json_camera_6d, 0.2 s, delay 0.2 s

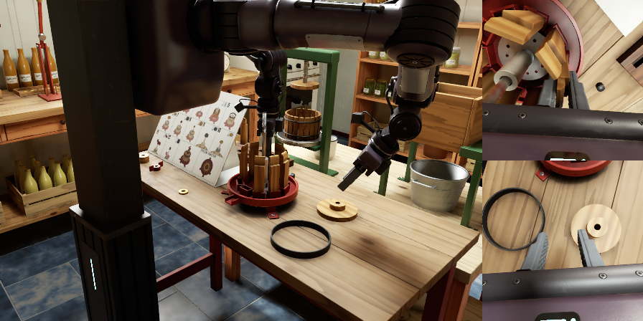R 265 54 1024, -50 67 56, 48 -33 82, 39. L 79 -21 1237, -1 92 38, 21 -37 90, 13. Base. Camera 564, 1 -93 -38
{"right": {"position": [0.265, 0.054, 1.024], "rotation": [-0.725, -0.670, 0.158, 0.478, -0.325, 0.816], "gripper": 0.039}, "left": {"position": [0.079, -0.021, 1.237], "rotation": [-0.978, -0.084, 0.189, 0.207, -0.374, 0.904], "gripper": 0.013}, "base": [0.000, 0.000, 0.000]}

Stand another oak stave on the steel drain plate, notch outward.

{"right": {"position": [0.265, 0.054, 1.024], "rotation": [-0.725, -0.670, 0.159, 0.478, -0.325, 0.816], "gripper": 0.039}, "left": {"position": [0.078, -0.020, 1.237], "rotation": [-0.978, -0.085, 0.188, 0.207, -0.373, 0.905], "gripper": 0.028}, "base": [0.000, 0.000, 0.000]}
